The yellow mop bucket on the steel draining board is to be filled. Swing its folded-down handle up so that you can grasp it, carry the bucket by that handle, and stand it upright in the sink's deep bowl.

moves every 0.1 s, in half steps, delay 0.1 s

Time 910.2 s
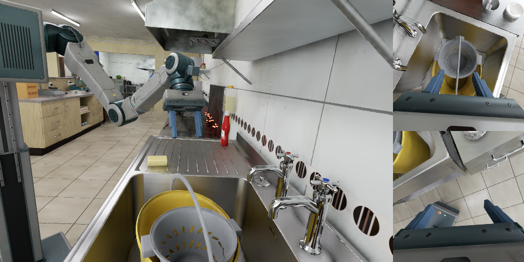C514 R393554290525596513474520406110e320536341 L494538385517587454406500466060e423536460

hold
hold
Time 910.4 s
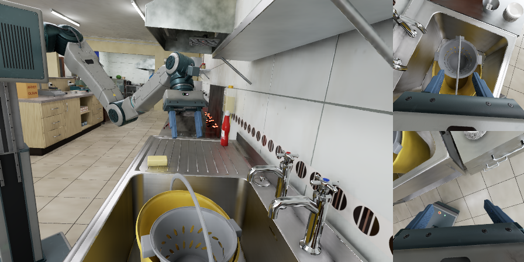C514 R393554290525596513474520406110e320536341 L494538385517587454406500466060e423536460

hold
hold
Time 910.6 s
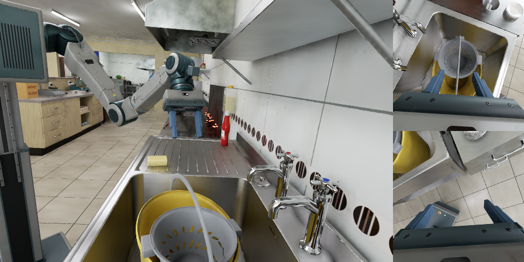C514 R393554290525596513474520406110e320536341 L494538385517587454406500466060e423536460

hold
hold
